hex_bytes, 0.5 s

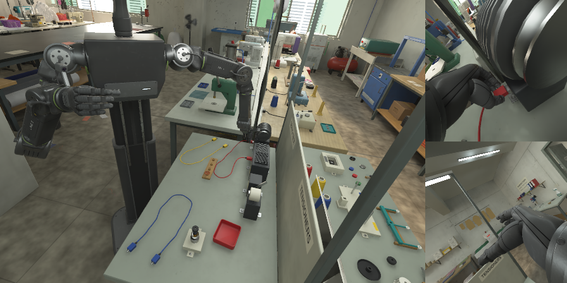R -218 204 489, 98 -2 22, 20 -33 -92, 81, tips 13 -10 103, 18 89 104, 3 90 105, -11 90 102, -24 88 86. L 302 741 1182, 20 98 -1, -28 4 -96, 14, tips 12 -26 104, 17 -53 105, 3 -53 105, -10 -47 102, -23 -49 92. Base. Camera 798, 4 54 84, 100 -8 0

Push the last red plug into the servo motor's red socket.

80080080080080080000080080080080080080080080080080080080080080080082E807809800800800FE4800800800800800800800800800800800800800800800800800800
